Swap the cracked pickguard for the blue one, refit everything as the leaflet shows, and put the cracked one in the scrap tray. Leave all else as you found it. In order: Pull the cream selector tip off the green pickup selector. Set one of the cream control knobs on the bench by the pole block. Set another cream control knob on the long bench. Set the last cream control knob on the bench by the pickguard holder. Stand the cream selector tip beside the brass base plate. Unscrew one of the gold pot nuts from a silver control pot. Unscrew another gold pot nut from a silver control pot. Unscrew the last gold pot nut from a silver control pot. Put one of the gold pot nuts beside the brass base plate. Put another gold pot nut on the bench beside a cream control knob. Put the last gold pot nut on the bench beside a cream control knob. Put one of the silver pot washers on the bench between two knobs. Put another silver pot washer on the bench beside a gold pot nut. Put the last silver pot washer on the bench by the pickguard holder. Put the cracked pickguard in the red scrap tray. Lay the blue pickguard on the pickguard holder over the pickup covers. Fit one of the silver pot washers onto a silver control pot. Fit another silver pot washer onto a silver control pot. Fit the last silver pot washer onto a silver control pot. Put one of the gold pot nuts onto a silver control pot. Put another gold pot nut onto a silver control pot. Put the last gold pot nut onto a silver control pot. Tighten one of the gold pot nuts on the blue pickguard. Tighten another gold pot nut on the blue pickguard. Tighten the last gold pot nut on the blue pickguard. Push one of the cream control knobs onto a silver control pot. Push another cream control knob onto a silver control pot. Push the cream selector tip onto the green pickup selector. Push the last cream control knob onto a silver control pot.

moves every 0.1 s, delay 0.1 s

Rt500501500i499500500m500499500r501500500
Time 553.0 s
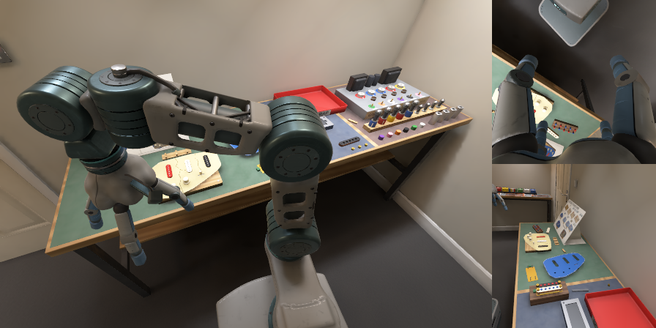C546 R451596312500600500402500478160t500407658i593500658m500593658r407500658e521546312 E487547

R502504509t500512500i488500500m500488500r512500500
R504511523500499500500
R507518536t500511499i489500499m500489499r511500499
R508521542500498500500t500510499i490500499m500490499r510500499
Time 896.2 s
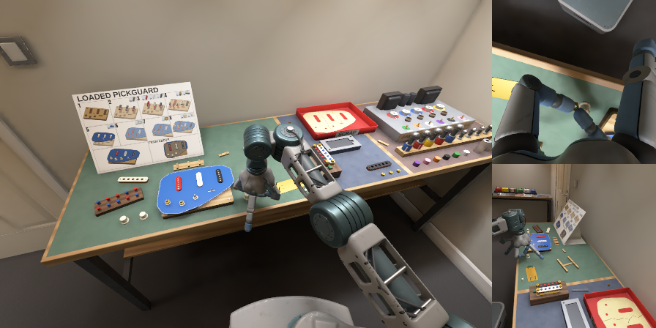C544 R508644366503599510403501524006t500488627i622500640m500513627r380500642e550596317 E497544

R441494498501497501500
R441494499501497501500
R441494499
R442494499501498500500
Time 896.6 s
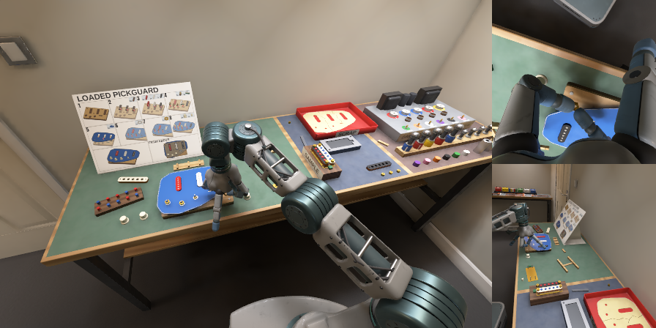C544 R486642365503599510402501521006t500488627i622500640m500513627r380500642e538595323 E497544

R450495499
R461496499501499501500
R478498500
hold
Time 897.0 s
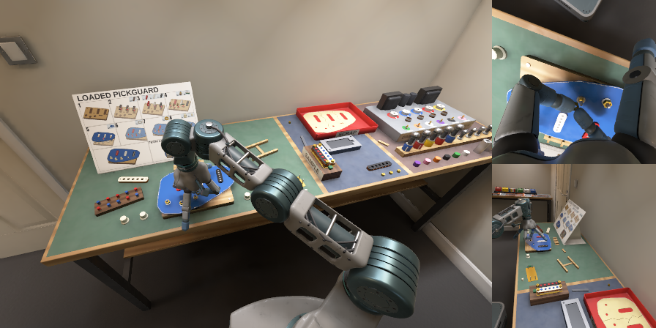C544 R463640365503599510402501519006t500488627i622500640m500513627r380500642e521595330 E497544

hold
R501499500
hold
hold
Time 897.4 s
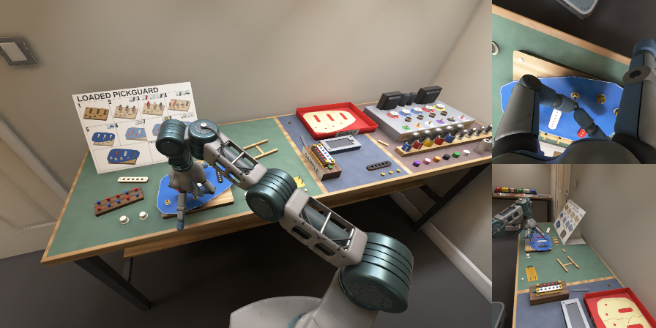C544 R462640365502599511402500519006t500488627i622500640m500513627r380500642e520596330 E497544

hold
R500504500
R501509499e501502503
R501510500e501503503
R501509500e501504502
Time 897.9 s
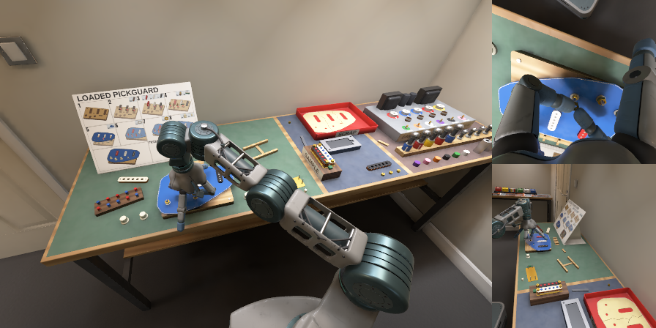C544 R462642365502599511402500519006t500488627i622500640m500513627r380500642e521597331 E497544

R500508500
R500507500
R500504500
hold
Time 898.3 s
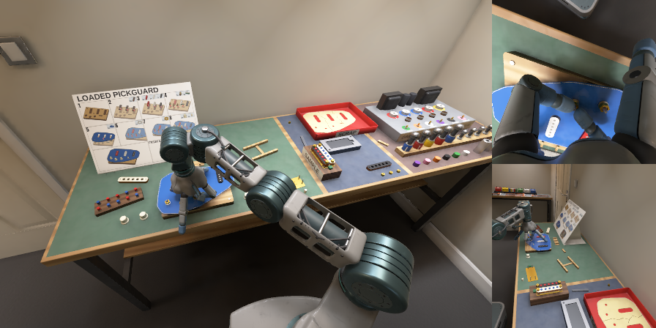C544 R462645365502599511402500519006t500488627i622500640m500513627r380500642e521599331 E497544

hold
R500500500t500501499i501500499m500498499r499500499
Rt500501500i499500500m500500501r501500500
Rt500498500i499500500m500502500r501500500
Rt500495500i500500501m500505500r500500501
Rt500492500m500508500
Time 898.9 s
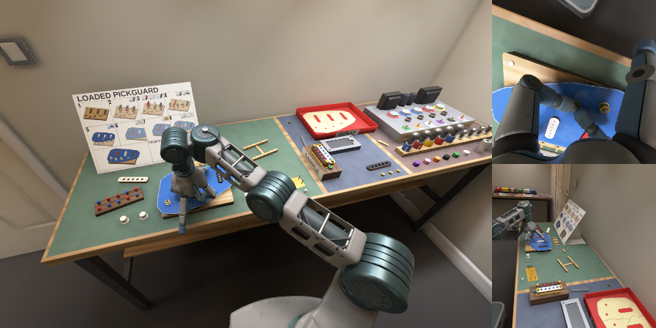C544 R462645365502599511402500519007t500487627i621500640m500513628r381500642e521599331 E497544

Ri501500499m500506500r497500498
Ri502500498r496500497
hold
hold
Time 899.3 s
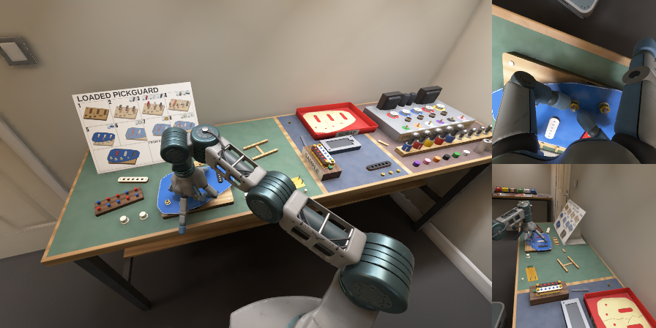C544 R462645365502599511402500519021t500480627i623500639m500520628r378500640e521599331 E497544

R500499500r498500498
R500495500
R500488500r499500499
R500480500497500500500
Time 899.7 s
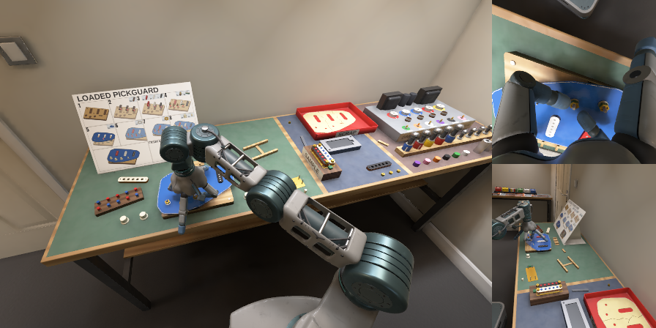C544 R462643365502599511402500519021t500480627i624500639m500520628r376500638e521597331 E497544

R500473501492499501500
R500471501490500502500
R501481501494500502500
hold
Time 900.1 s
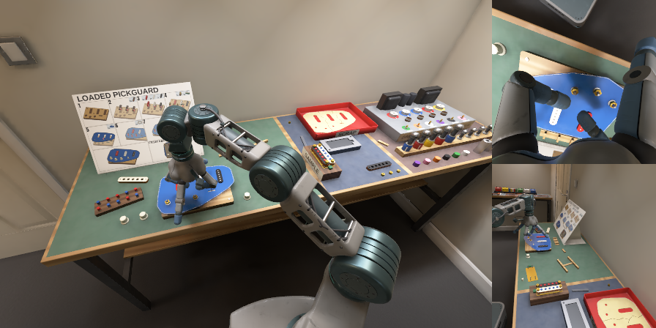C544 R462633365500600500402500519021t500480627i624500638m500520628r376500638e523577332 E497544

hold
hold
Rt500498504i499500501m500502504r501500501
Rt500484520i492500507m500516520r508500507
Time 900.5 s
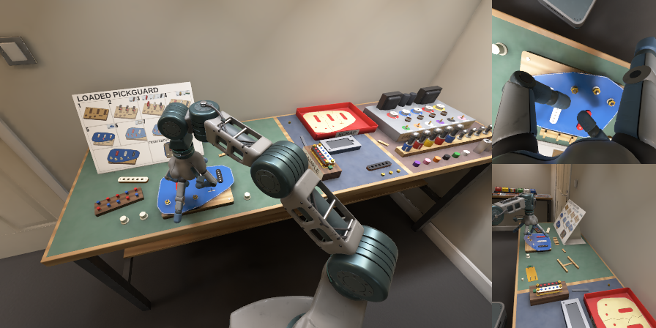C544 R462633365500600500402500518022t500480628i624500639m500520628r376500638e523577332 E497544

Rt500461530i481500513m500543531r519500514
Rt500438526i474500517m500561527r527500517
Rt500445511i477500513m500555513r524500513
Rm500539500
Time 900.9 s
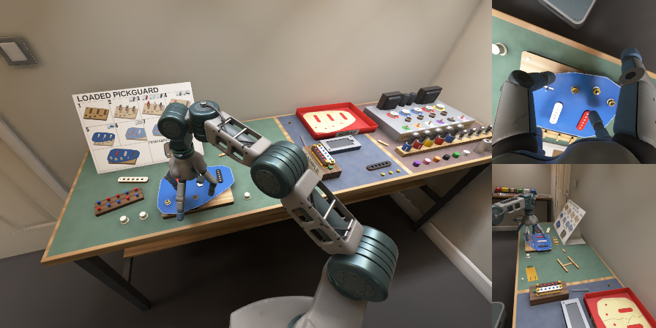C544 R462633365500600500402500518133t500421661i601500654m500574661r400500654e523577332 E497544

Rt500485497r507500503
Ri497500501
hold
R500499500500491500500t500511500i487500501m500488500r513500501
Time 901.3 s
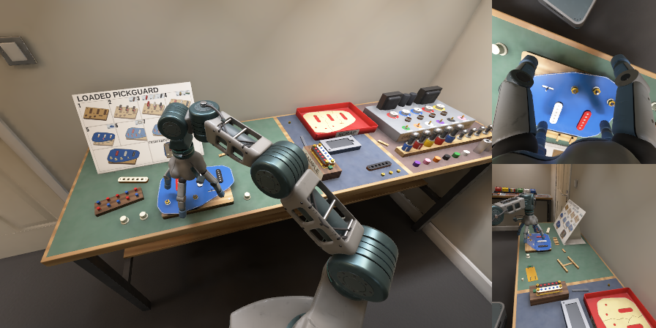C544 R462633365500600500402500518160t500406658i594500657m500593657r406500657e523577332 E497544

R500497500500474500500t500512500m500488500r513500500
R500496500500463500500t500511500i489500500m500489500r512500500
R500496500500459500500t500510499i490500499m500490499r510500499
R500496500500459500500t500511500i490500500m500489500r511500500
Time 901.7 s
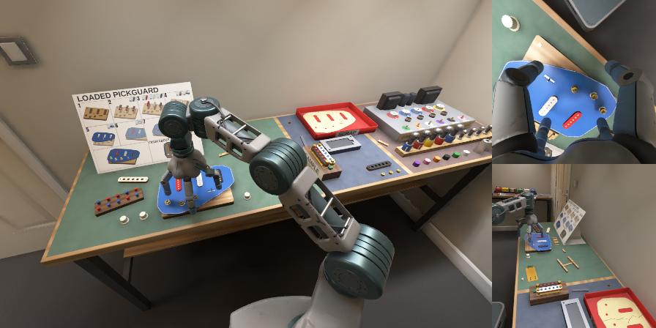C544 R462631365500600500405500470140t500421658i580500658m500579658r421500658e522575334 E497544

R500497499500459499500t500511500i490500500m500489500r511500500
R500498499500459499500t500511500i489500500m500488500r512500500
R499500500500459500500t500511500i490500500m500489500r511500500
R499502500499459500500t500511500i490500500m500489500r511500500
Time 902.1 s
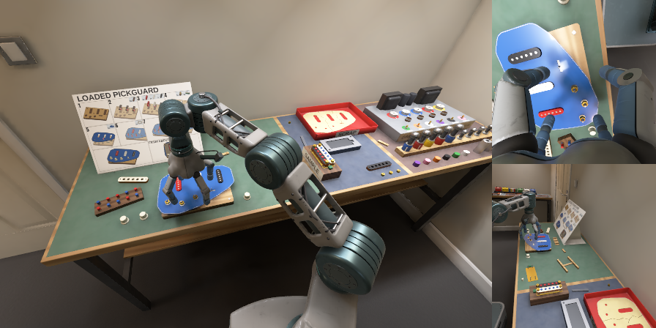C544 R462630365500600500441500419112t500435658i568500658m500566658r434500658e520574337 E497544

R500503500499459500500t500511500i489500500m500488500r511500500e496502505
R500503500500459500500t500511500i489500500m500488500r512500500
R500503500500460500500t500512500i489500500m500488500r512500500e500503500
R499503500500459500500t500512500i488500500m500488500r512500500
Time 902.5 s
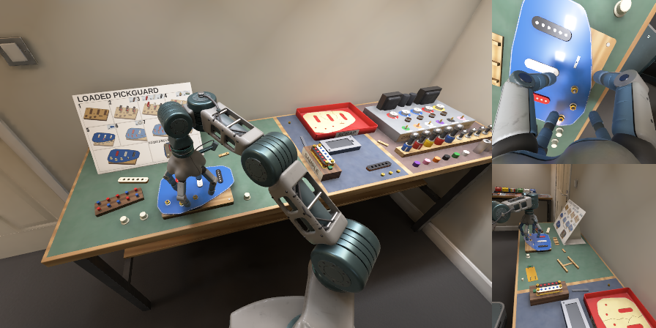C544 R462632365500600500499500400085t500449658i556500658m500552658r447500658e518576339 E497544

R501503499500459500500t500513500i488500500m500488500r512500500e500502500
R500503500500459500500t500513500i487500500m500487500r513500500e501504499
R500503500500459500500t500513500i487500500m500487500r513500500e501504499
R500503500501459500500t500513500i487500500m500487500r513500500
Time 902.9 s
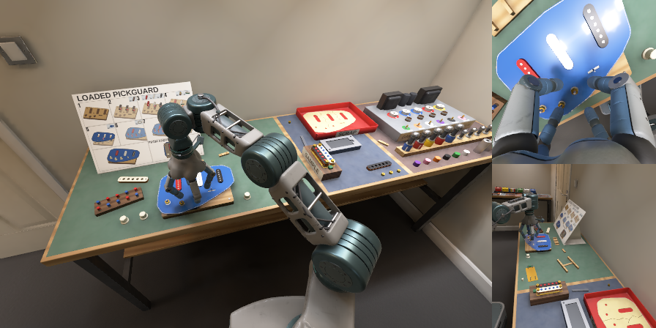C544 R462633364500600499551499414058t500463658i543500658m500540658r459500658e518576339 E497544

R500503500500459500500t500512500i486500500m500487500r513500500e500504500
R500504500500460500500t500506499i486500499m500492499r511500499
R501505500500461501500t500504499i493500499m500494499r506500499e503506500
R500508500500471500500i494500500m500496500r504500500e502508499
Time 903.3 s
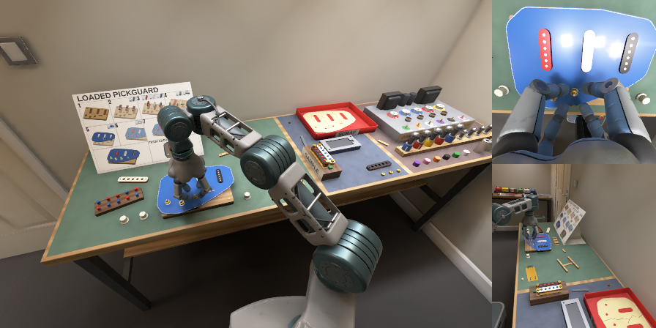C544 R462635364500600500594500466032t500475657i527500658m500527657r474500657e518579339 E497544

R501510499500486500500t500507498i492500497m500491497r508500497e501510500
R499511500t500501500i497500500m500498500r502500500
R500509501t500508497i488500495m500488495r512500495
R500507500t500497501i502500501m500502501r498500501
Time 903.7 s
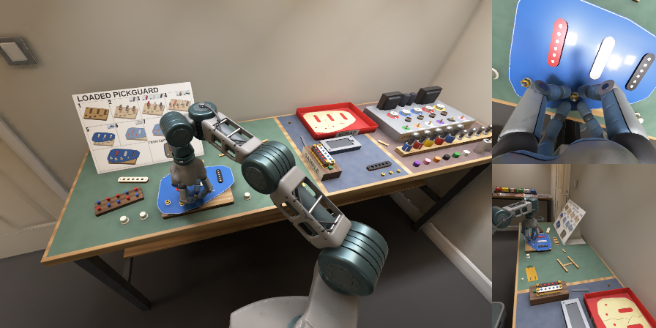C544 R462639365500600500598500478022t500479656i521500656m500520656r480500656e518583339 E497544

hold
hold
Rt500495502i505500502m500504502r495500502
Rt500496502i504500502m500504502
Rt500502501i498500501m500498501r502500501
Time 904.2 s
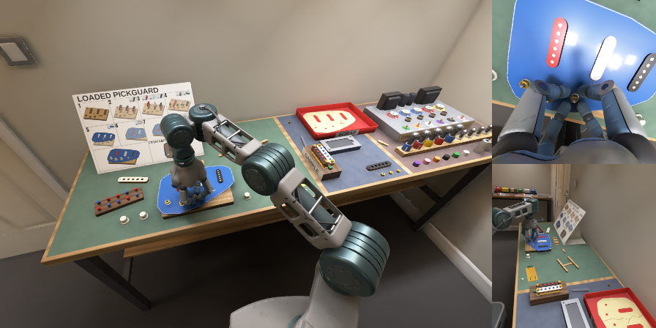C544 R462640365500600500598500478026t500477657i522500657m500522657r477500657e518584339 E497544

Rt500503501i497500501m500497501r503500501
Rt500504500i496500500m500496500r504500500
Rt500505500i495500500m500495500r505500500
Rt500505500i495500500m500495500r505500500
R501503500t500505500i495500500m500495500r505500500
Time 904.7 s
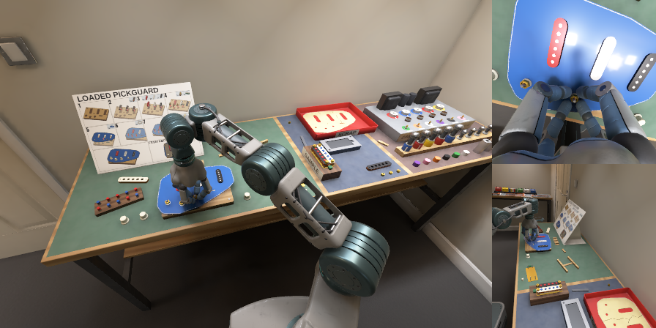C544 R462639365500600500598500478016t500482657i518500657m500518657r481500657e518583339 E497544

Rt500505500i495500500m500501500r505500500
Rt500505500i501500500m500501500r506500500
Rt500502499i497500498m500496498r503500498
Rt500503497i492500495m500489495r508500495
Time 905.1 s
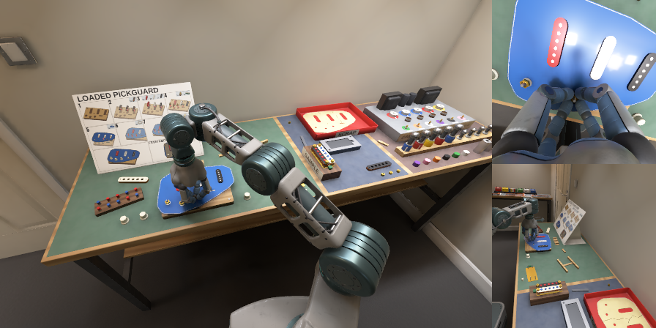C544 R462639364500600500598500478012t500487658i516500658m500518658r485500658e518583339 E497544

Rt500504496i488500494m500487494r509500494
Ri490500495m500490495
R500503501500513500500m500491496r508500496
R500502501500537500500i491501496
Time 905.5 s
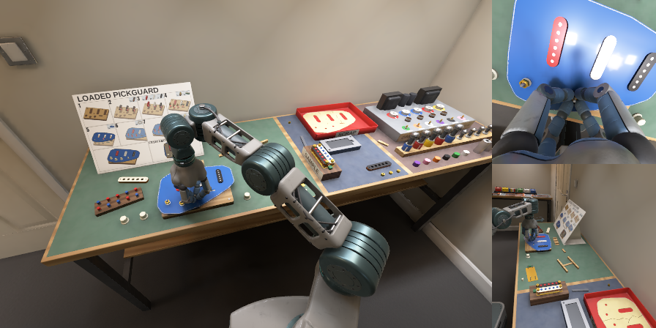C544 R462640364500600500597500476009t500487656i515500657m500515657r485500657e518583339 E497544

R500502500500553500500
R500502500500558500500
R500502500500559500500
R500502500500559500500
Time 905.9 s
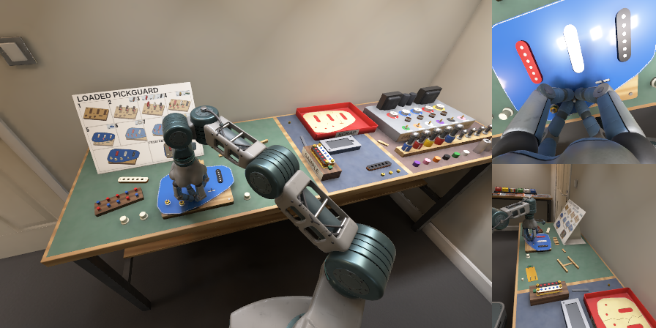C544 R462640365500600500553500415009t500487656i515500657m500515657r485500657e521583335 E497544

R500502500500559500500
R499502500500559500500
R499502500501559500500
R499502500501559500500
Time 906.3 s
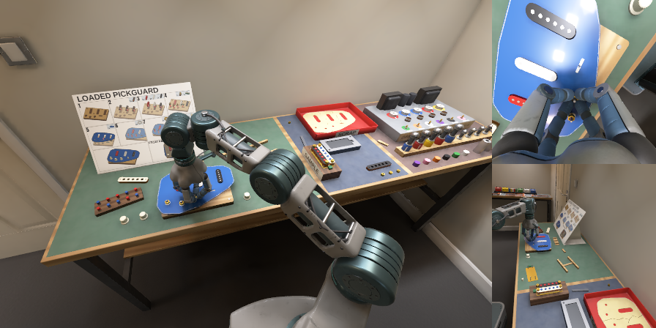C544 R462640365500600500469500405009t500487656i515500657m500515657r485500657e523583331 E497544

R499503500500559500500
R499503500500559500500
R499502500500559500500
R498502500500559500500t500504499i491501496m501491496r508501496
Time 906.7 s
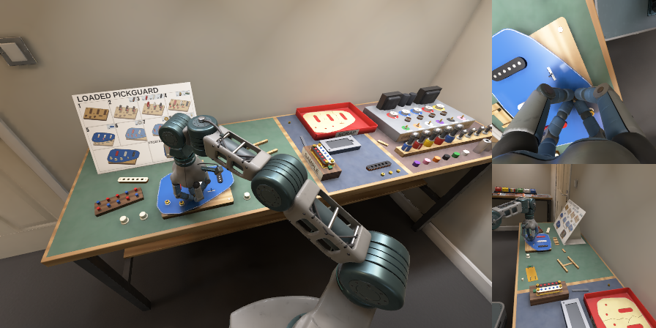C544 R462640365500600500407500463009t500487656i515500657m500515657r485500657e523582327 E497544

R498502501500559500500i491501496m501491496r508501496
R499502501500559500500i491501496m501491496r508501497
R499503501500559500500i491501496m501491496r508501497
R499503500500559500500i490501496r507501497
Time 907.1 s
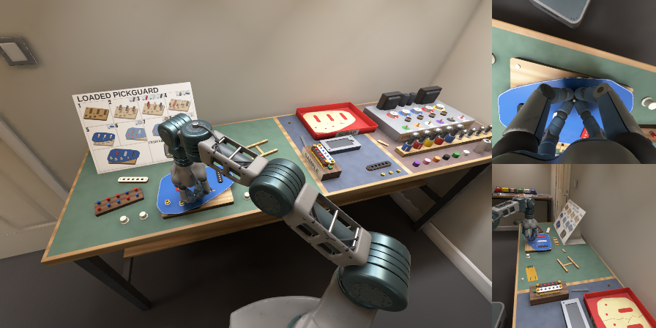C544 R462640365500600500412500547009t500486657i515500657m500514657r486500657e521585325 E497544

R499503500501559500500i490501495m501492496r507501496
R499503501501559499500e502496500
R499503501500559499500
R500503501500560500500i492501497m501493497r508501497e508494505
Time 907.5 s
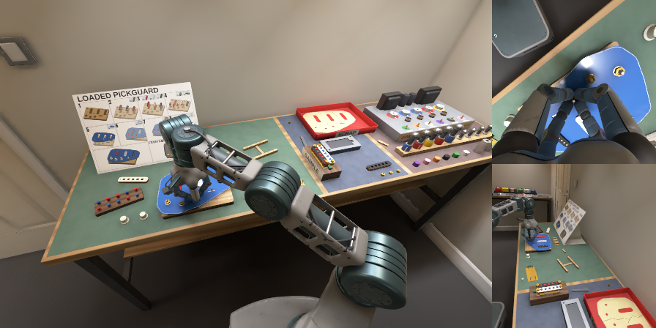C544 R462639365500600500479500598008t500486657i514500657m500514656r485500657e520583324 E497544

R500503501500560500500t500504498i493501497m501494498r506501498
R500503501500563501500
R500503501500548500500e506481504
R500503501500522500500i493501496m501493496r508501496
